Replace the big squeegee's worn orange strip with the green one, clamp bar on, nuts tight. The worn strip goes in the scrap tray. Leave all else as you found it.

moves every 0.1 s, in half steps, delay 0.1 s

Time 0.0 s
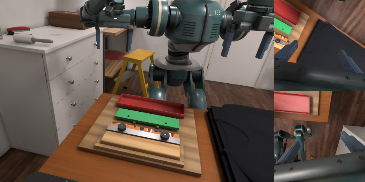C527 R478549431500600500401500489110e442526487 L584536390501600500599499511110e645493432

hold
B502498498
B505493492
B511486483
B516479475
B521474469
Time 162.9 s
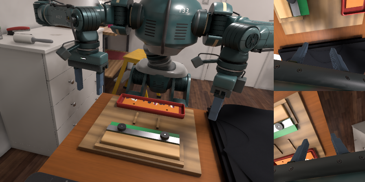C527 R466572380500600500405500531060e415521436 L562572361501600500554500584060e630515391

hold
hold
hold
hold
hold
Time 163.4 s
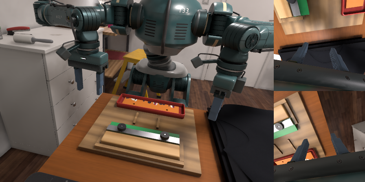C527 R466572380500600500405500530060e415521436 L561572361501600500554499584060e630515391

done
